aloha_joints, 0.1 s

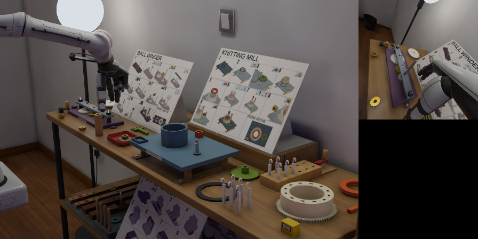R joints 6 3 104 19 63 -86, 596 60 102, -1 0 -100, 70 71 -1, 134, tips 22 -13 176, 32 146 178, 8 138 179, -14 57 94, -30 55 84. Torso joints 289. Base. Camera -296 -1737 638, 54 79 -30, 82 -57 -2
[0.108, 0.055, 1.823, 0.328, 1.094, -1.493, 0.98, 0.022, -0.013, 0.176, 0.032, 0.146, 0.178, 0.008, 0.138, 0.179, -0.014, 0.057, 0.094, -0.030, 0.055, 0.084, 0.289, 0.000, 0.000, 0.000]

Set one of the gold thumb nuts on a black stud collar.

[0.108, 0.054, 1.823, 0.328, 1.093, -1.493, 1.00, 0.021, -0.016, 0.175, 0.034, 0.148, 0.177, 0.009, 0.150, 0.178, -0.014, 0.057, 0.094, -0.030, 0.055, 0.084, 0.289, 0.000, 0.000, 0.000]
